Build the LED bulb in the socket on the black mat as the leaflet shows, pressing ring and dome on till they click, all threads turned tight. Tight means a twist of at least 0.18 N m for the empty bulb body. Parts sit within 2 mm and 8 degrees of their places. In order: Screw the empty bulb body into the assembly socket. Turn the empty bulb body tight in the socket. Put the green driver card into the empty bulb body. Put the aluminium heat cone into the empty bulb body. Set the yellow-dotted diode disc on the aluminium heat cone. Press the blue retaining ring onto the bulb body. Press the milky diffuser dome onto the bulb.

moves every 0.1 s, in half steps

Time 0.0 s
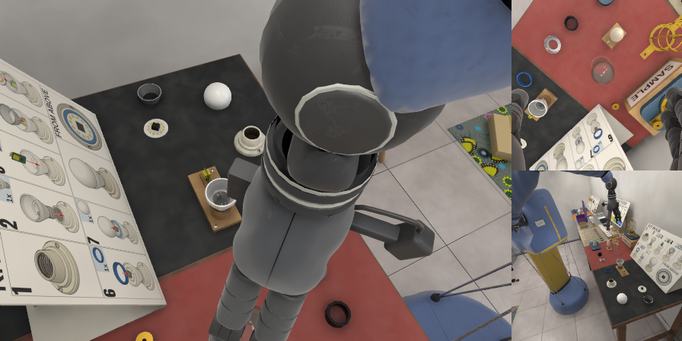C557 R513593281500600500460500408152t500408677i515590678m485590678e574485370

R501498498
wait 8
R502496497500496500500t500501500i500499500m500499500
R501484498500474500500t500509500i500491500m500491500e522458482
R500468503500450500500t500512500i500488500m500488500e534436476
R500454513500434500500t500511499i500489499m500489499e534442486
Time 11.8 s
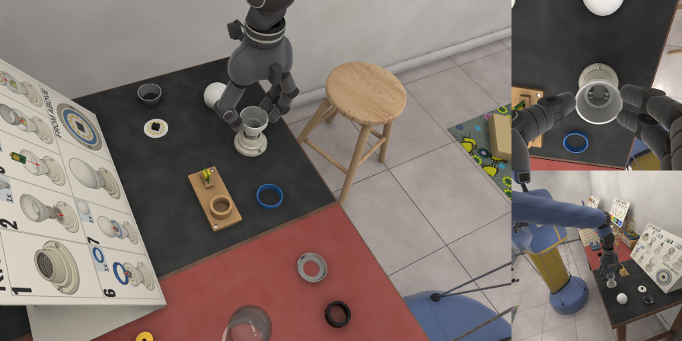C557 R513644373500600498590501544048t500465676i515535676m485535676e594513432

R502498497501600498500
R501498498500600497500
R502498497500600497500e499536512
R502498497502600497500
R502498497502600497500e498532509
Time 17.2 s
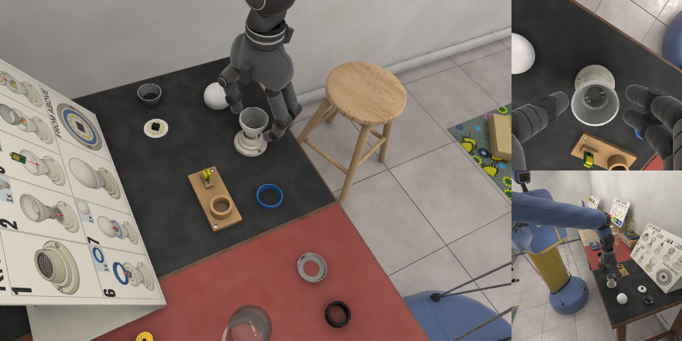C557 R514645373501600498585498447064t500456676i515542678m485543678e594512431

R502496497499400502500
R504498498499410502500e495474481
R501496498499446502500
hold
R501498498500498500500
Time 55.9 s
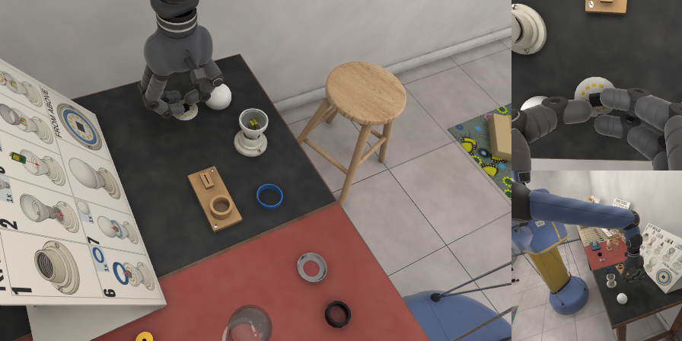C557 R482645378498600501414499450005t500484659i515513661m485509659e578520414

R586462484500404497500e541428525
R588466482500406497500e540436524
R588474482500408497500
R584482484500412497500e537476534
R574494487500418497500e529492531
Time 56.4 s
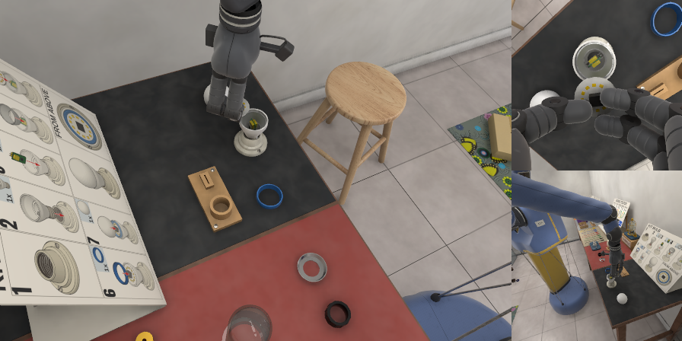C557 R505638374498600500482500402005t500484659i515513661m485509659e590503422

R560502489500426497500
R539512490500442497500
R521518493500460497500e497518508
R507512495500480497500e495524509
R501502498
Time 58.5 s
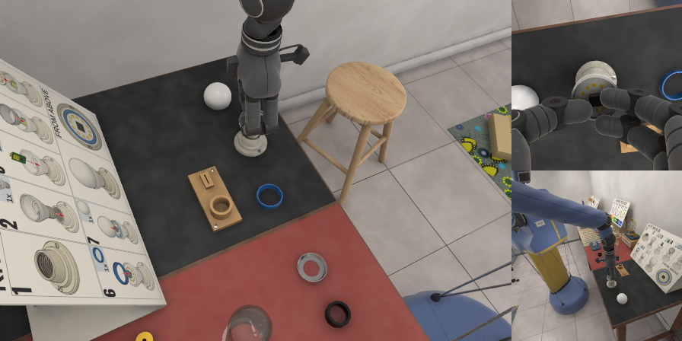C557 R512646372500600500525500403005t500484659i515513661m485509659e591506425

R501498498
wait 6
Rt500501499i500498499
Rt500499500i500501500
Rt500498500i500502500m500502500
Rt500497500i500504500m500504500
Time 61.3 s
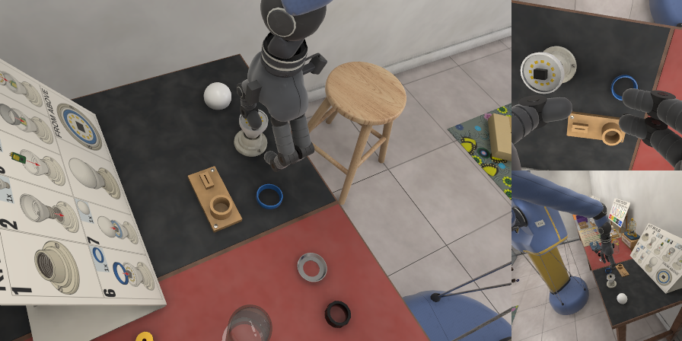C557 R518639352499600500555501416051t500462661i515536663m485536663e588498416

R524542435498460499500
R517548455500460500500
R511544473500464500500
R507536485498470499500
R502520494497484500500
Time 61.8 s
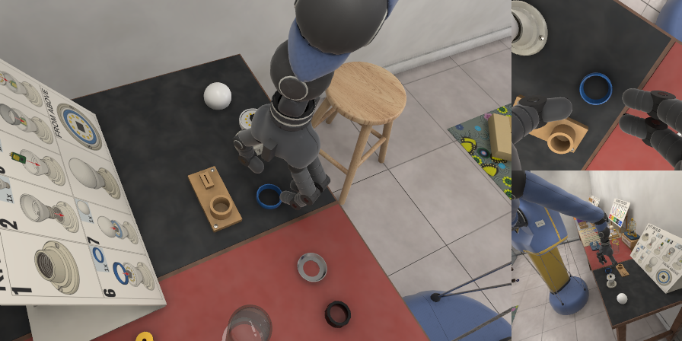C557 R522651341500600500580500440051t500462661i515536663m485536663e581503409

hold
R501498498
R501498498502500501500
hold
hold
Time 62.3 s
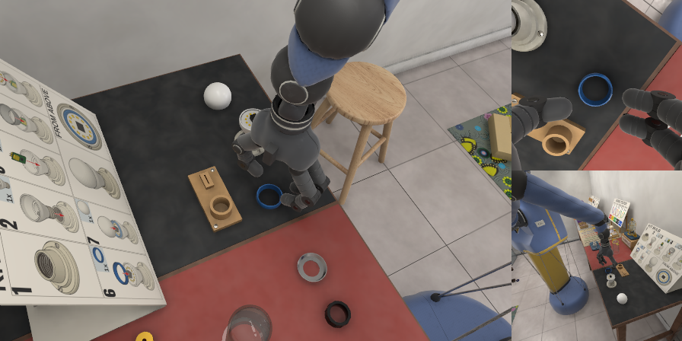C557 R522652341500600500581500442051t500462661i515536663m485536663e581504409

R498514499
R496532502e487524494
R499542502501500498500
R500538497
R502532497
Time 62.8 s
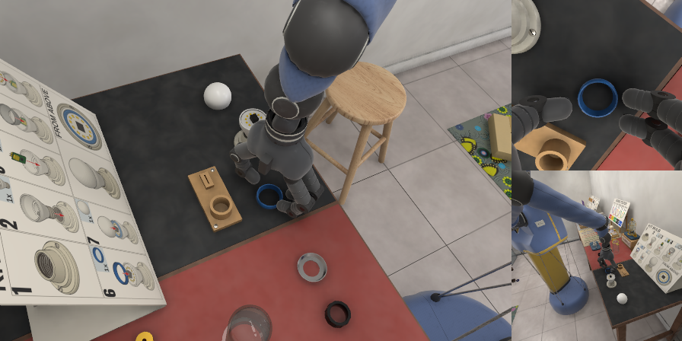C557 R521661342501600500581500442051t500462661i515536663m485536663e578509408

R501522498
R501510498
hold
hold
Rt500505497i500496497m500496497
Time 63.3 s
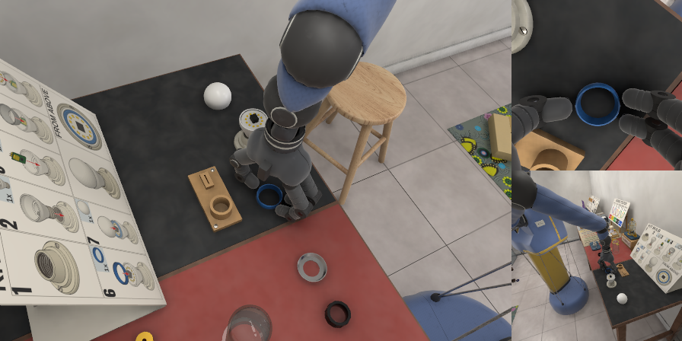C557 R521664342500600500581500442051t500463661i515536663m485536663e577511408

Rt500506497i500495497
Rt500505498m500496498
Rt500502500i500495500m500495500
Ri500495500m500495500
Rt500506500i500495500m500495500
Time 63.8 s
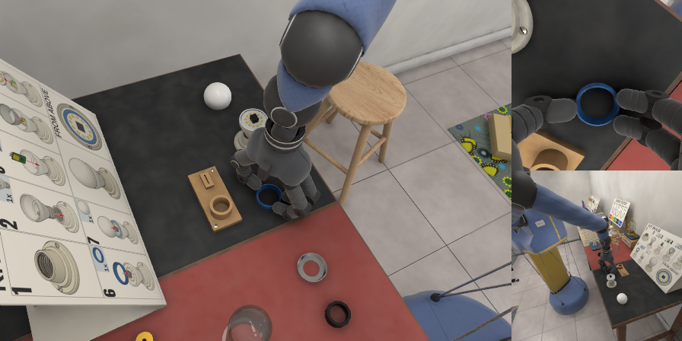C557 R521664342500600500581500442038t500468659i515529661m485529661e577511408

Rt500501500i500499500m500495500
Rt500502499i500498499m500499499
Rt500503498i500496498m500497498
Ri500497498
hold
Ri500497499
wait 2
R501482498
R500462500
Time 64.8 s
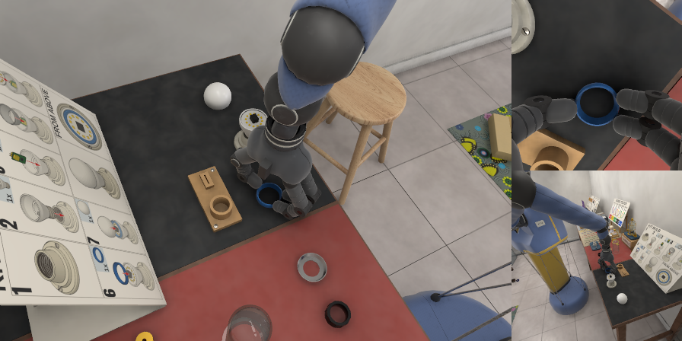C557 R521662342500600500581500442038t500468659i515529660m485529660e578511408

R498442506e518466509
R496430515e524456511
R492424532e532452518
R487424549e539454525
R483430563e541462529
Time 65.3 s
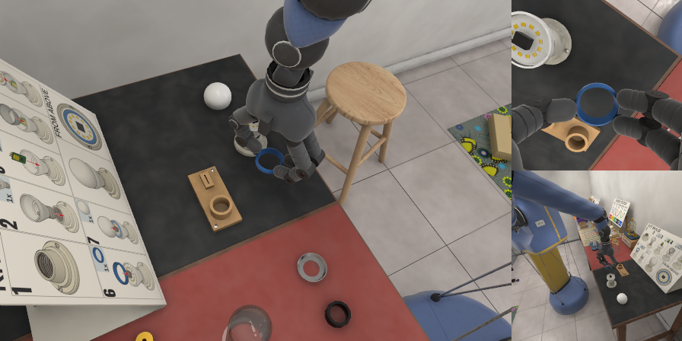C557 R519643351500600500581500442038t500468659i515529660m485529660e586498413

R480442571e537490544
R477456578e534512554
R479476578
R482498568
R486516550e506534531
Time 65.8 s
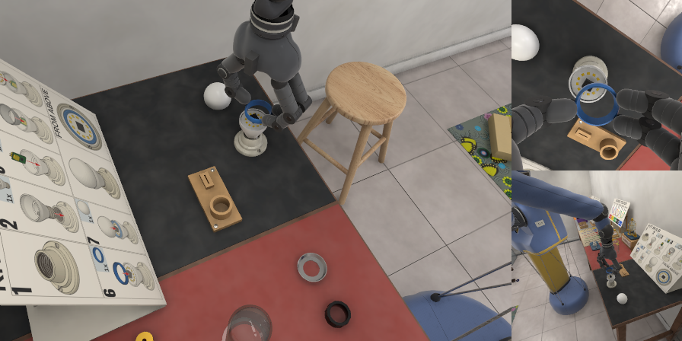C557 R514637371500600500581500442038t500468659i515529660m485529660e594498424

R493526528e500554533
R499528512
R500516500
hold
hold
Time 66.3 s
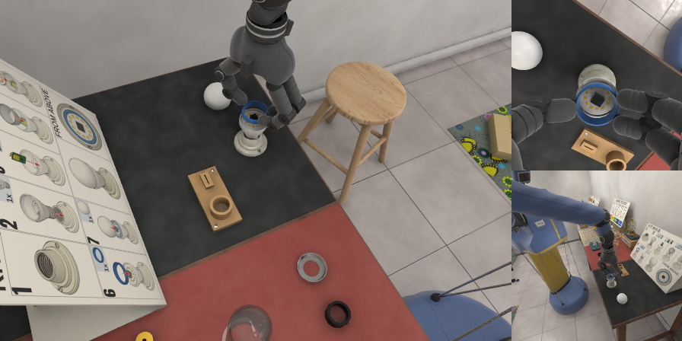C557 R513642374500600500581500442038t500468659i515529660m485529660e594505428

hold
hold
R500502497
R500508497
R501510496
R501508496
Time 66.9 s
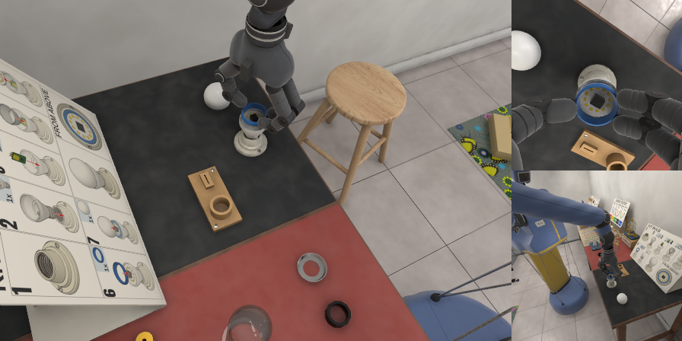C557 R513644373500600500581500442038t500468659i515529660m485529660e593506428

R500504497
R501504498
R501504498
R502502497
R500502497
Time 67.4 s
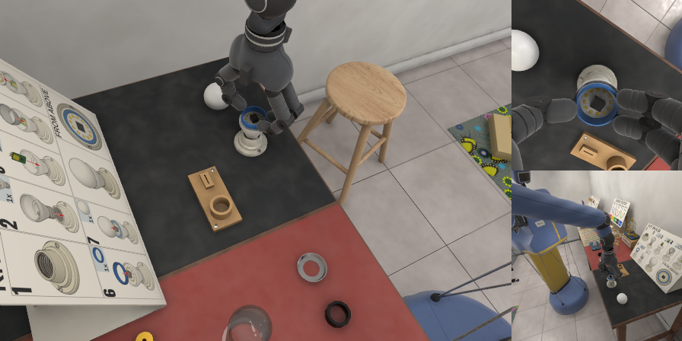C557 R513645373500600500581500442038t500468659i515529660m485529660e593507428

R500504497
R502504497
R502504497
R501498498
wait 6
R502502497t500506498i500495498m500495498
R502508497t500508498i500493498m500493498
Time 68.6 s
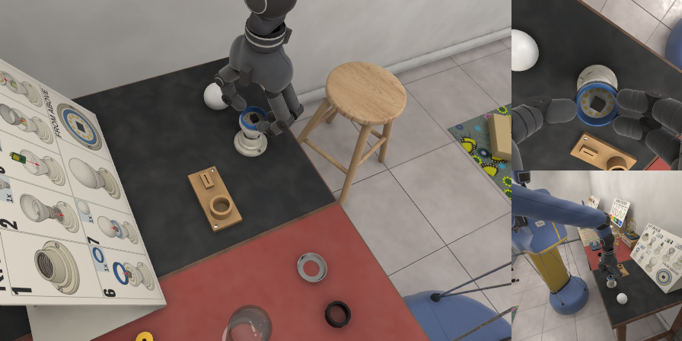C557 R513646373500600500581500442039t500468658i515529660m485529660e593508428

R501512498t500508497
R501514498
hold
R502514497t500508498
R502516497
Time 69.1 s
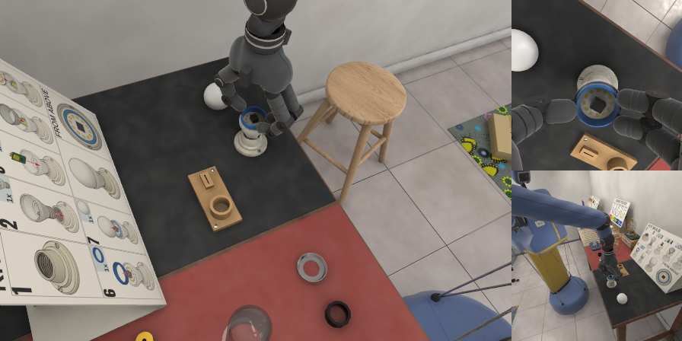C557 R513646373500600500581500442039t500468657i515530660m485529660e592508428

hold
hold
R501516498
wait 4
R502510497
R502504497t500506499i500493498m500494498
R502500497i500494498
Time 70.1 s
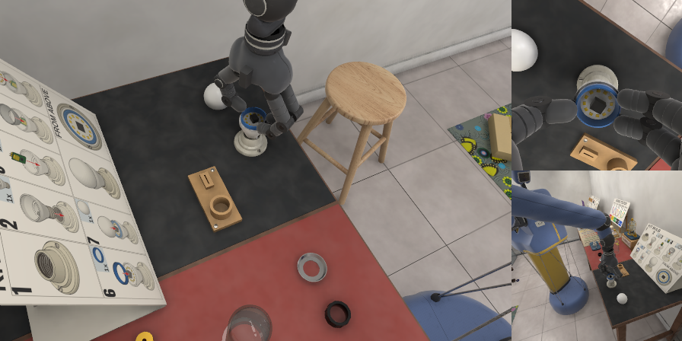C557 R513647373500600500581500442039t500468657i515530660m485530660e592509428

R502496497t500505499
R502494497
R502492497t500505499i500495498m500495498
Rm500495499
Rm500496499
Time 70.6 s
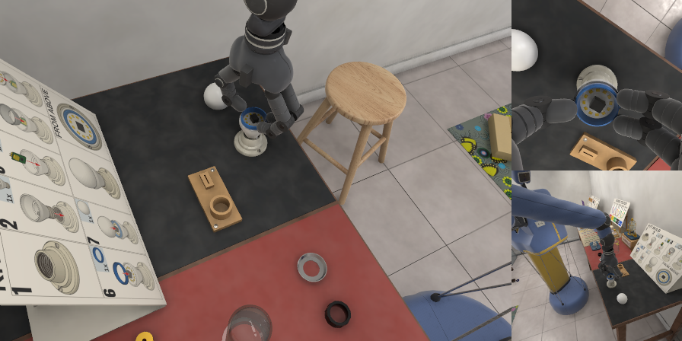C557 R513646373500600500581500442039t500468658i515529660m485529660e593508428

Ri500496499
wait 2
Rt500503499i500497499m500497499
Rt500501500i500499500m500499500
Rt500499500i500501500m500501500
Rt500498500i500503500m500503500
R501498498t500496500i500504500m500504500
Rt500494502i500507503m500507503
Rt500496502i500505503
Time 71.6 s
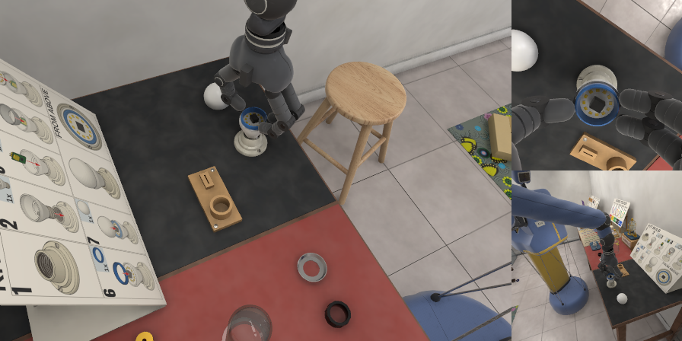C557 R513646373500600500581500442044t500466659i515532660m485532661e593508428

hold
hold
hold
R500478497t500498505i500504506m500504506
R499460502t500497506
R485456522499494502500t500497505i500503504
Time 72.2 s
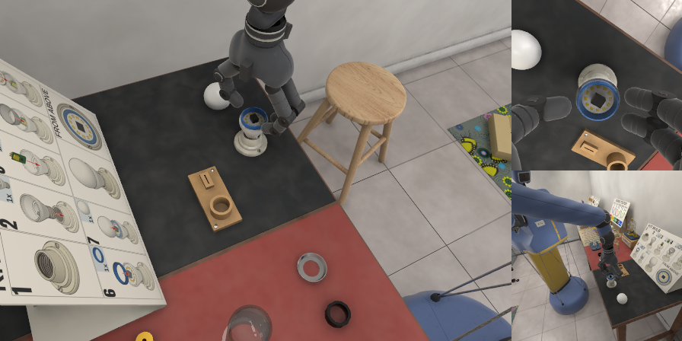C557 R513642374500600500581500442057t500460665i515540668m485540668e594506428

R470466545499488502500
R456478565500484500500e499490494
R450488573501480498500e494512501
R449498572500480500500t500499500e491534508
R454512568502480501500e488538506
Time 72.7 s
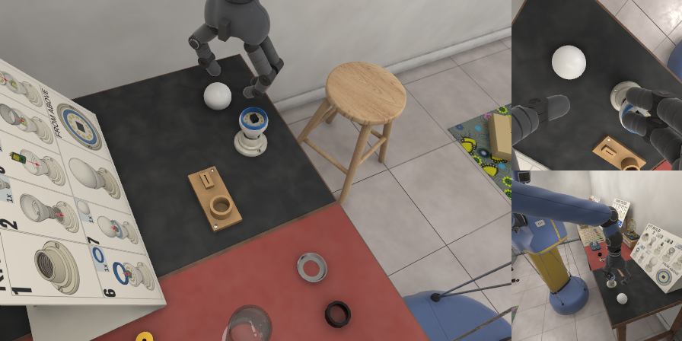C557 R501637391500600499589499455059t500459667i515540669m485540669e595507429

R464526556502478501500e483542502
R475536539502480501500e484554508
R487538520502482501500e487550507
R495532506503486502500e490532503
R498518499503492502500e494514498
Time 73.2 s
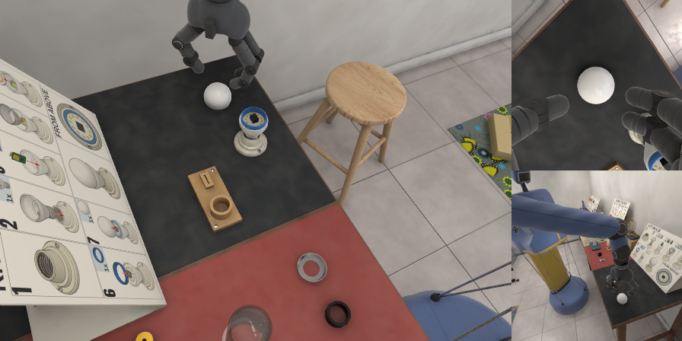C557 R495646401501600499596499471060t500458667i515540669m485540669e592516431

hold
hold
R502496497500500500500
hold
R501502498
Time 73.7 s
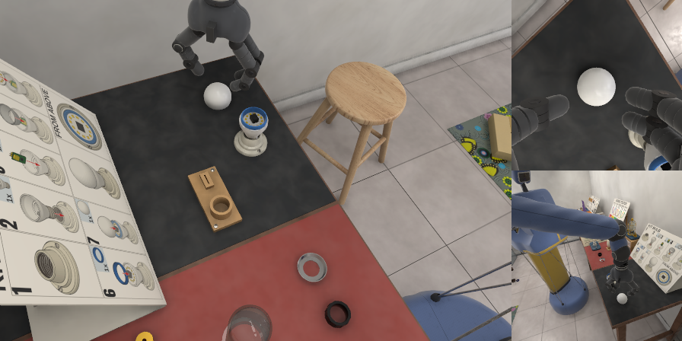C557 R495647401500600500596500473060t500458667i515540669m485540669e592516430

R500520500
R500540500
R500554500
R500552500
R501542498
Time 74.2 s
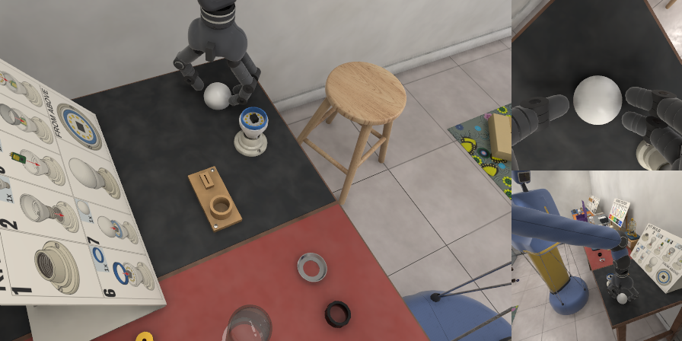C557 R495659401501600500596499473060t500458667i515540669m485540669e589524430

R501528496
R502514497
hold
hold
hold
Rt500504495i500495492m500495492
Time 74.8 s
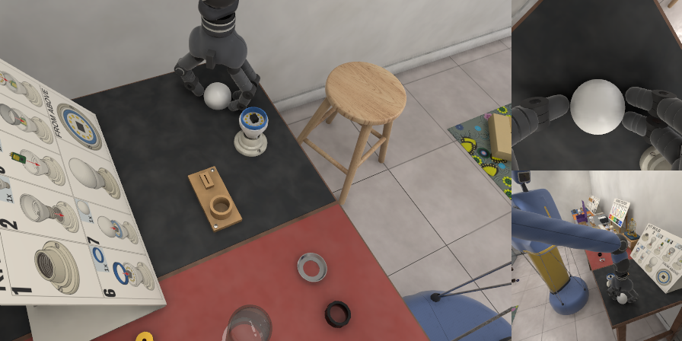C557 R495663401500600500596500473060t500458667i515540669m485540669e589526431

R500494497t500505493
Ri500495493m500496493
Ri500495497m500496497
Rt500499503i500499500m500495498
Rt500499505m500499500
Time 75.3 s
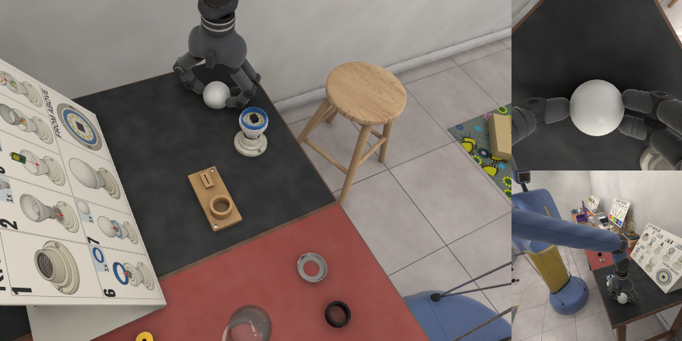C557 R495663401500600500596500473050t500461661i515534661m485533661e588526431

Rt500502504i500499500
Rt500505501i500497499
Rt500505499i500496498m500497499
Rt500505496
Rt500505495i500496499
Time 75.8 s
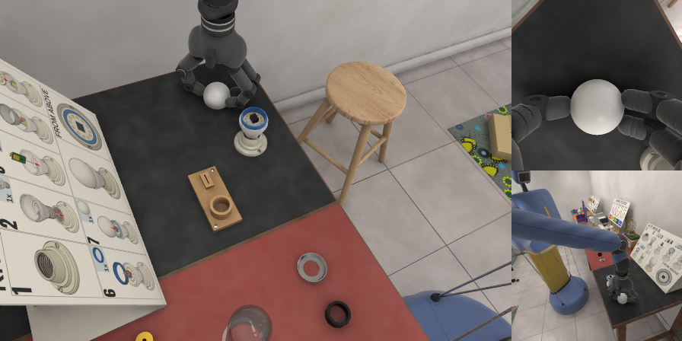C557 R495663401500600500596500473049t500463665i515534660m485533661e588526431

Rt500505495i500496499m500497499
hold
hold
hold
hold
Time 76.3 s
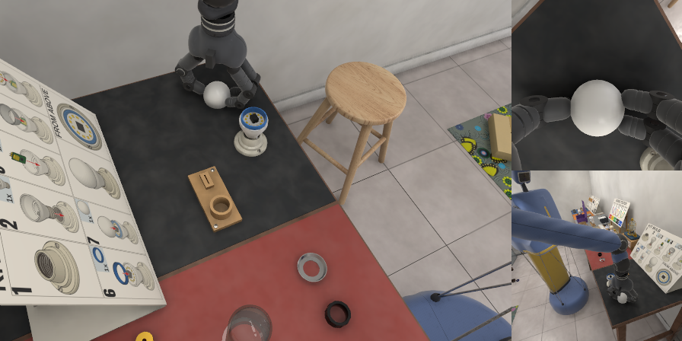C557 R495663401500600500596500473048t500463661i515533660m485533661e588526431

R502480497
R504462495
R507444488
R513434480e510462497
R522424466e514454498
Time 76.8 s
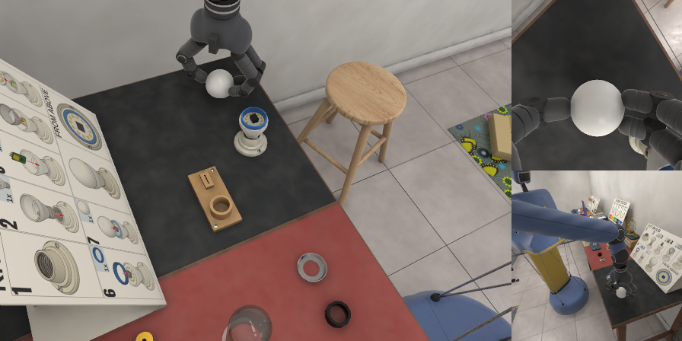C557 R497650398500600500596500473048t500463661i515533660m485533661e591519431

R530422452e516456500
R537428443e514460498
R542438437e511464496
R544452431e510474497
R546464429e505478494
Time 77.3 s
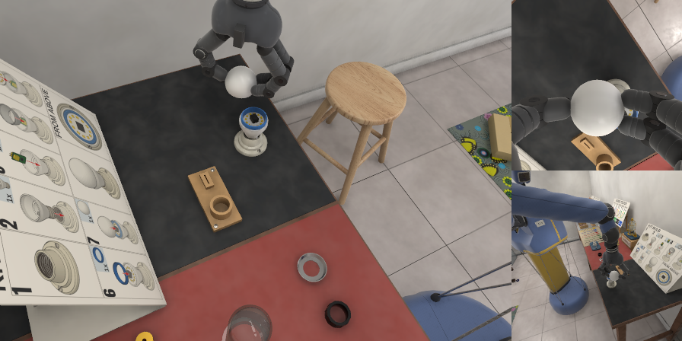C557 R506635384499600500596501473048t500463661i515533660m485533661e596507432

R541488438e498494493
R532506449
R520522468
R508524486
R504516495
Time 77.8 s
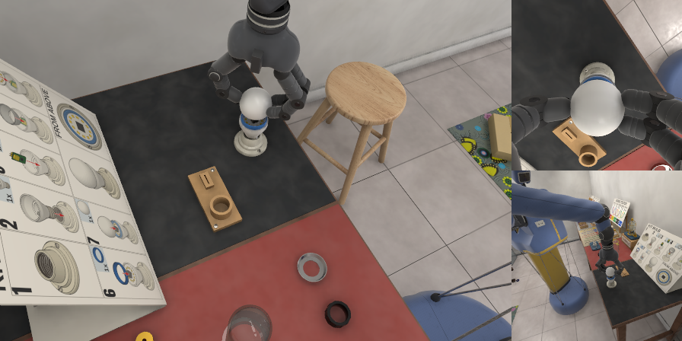C557 R513638373500600500596500473048t500463661i515533660m485533661e595508431

hold
hold
hold
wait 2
R500502497
R500508497
